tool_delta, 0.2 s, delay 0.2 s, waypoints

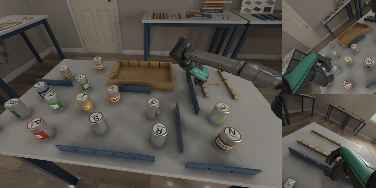R 247 384 477, 3 97 24, 99 0 -12, 18, tips 15 30 124, 23 63 125, 6 63 126, -10 40 66, -22 39 59. L -339 136 250, 0 100 0, -12 0 -99, 17, tips 15 -31 124, 23 -63 125, 6 -63 125, -10 -41 66, -21 -39 59. Base. Head 7 34. Camera 1256, -1 70 72, 100 2 0

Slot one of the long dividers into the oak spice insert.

R496500517499500499499t500500500i501500500m500500500r500500500l500499501 L500500500500500500501t500500500i501500500r500501501l500500501 B500500500
